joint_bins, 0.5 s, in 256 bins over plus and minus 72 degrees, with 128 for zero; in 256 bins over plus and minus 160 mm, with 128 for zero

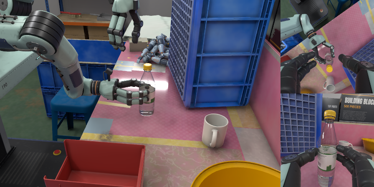R joints 12 75 17 116 34 -121 94, 719 -104 113, 100 0 0, 0 -100 0, 50, tips 0 -37 177, 15 36 178, -15 36 177. L joints -23 53 16 61 -59 96 -106, 648 -65 299, 1 0 -100, 50 87 0, 69, tips 0 46 176, 15 -46 178, -15 -45 178. Torso joints 500. Camera 792 -991 613, -9 86 -50, 99 10 1

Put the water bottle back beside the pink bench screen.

123 126 117 110 116 155 127 60 128 128 128 128 128 128 128 128 128 128 127 128 129 128 128 128 118 128 128 128 128 128 128 128 128 128 128
